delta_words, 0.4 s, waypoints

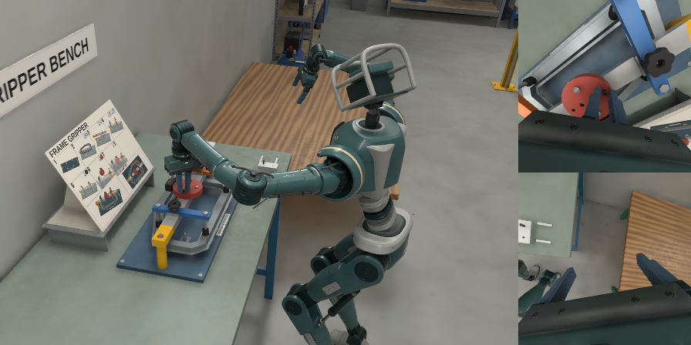R 207 831 2083, -32 92 24, -14 -30 94, 110. L -206 920 1416, 0 100 -2, -86 -1 -52, 16. Base. Camera 1086, 2 51 86, 100 -5 0

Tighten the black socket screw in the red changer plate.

R right 0 L right 0 tipaway 0 close 16 B500500500
